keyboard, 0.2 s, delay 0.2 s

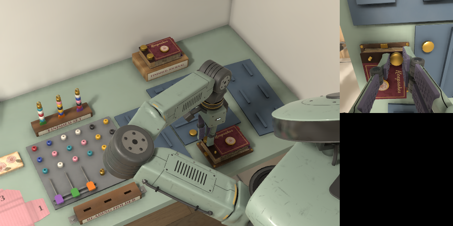R 133 1271 1059, 0 100 0, -43 0 90, 21. Base. Camera 1328, 1 74 67, 100 -2 0

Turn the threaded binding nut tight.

> e23 x7
